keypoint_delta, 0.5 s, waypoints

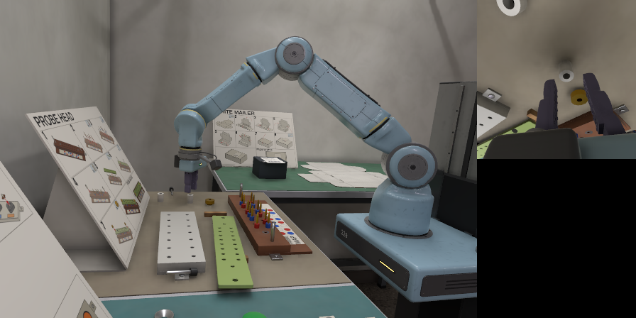R -128 258 913, -1 100 0, 31 0 95, 29. Base. Camera 306, 1 17 98, 100 -7 0

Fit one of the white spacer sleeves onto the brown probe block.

R501527502501499501501499501 B500500500
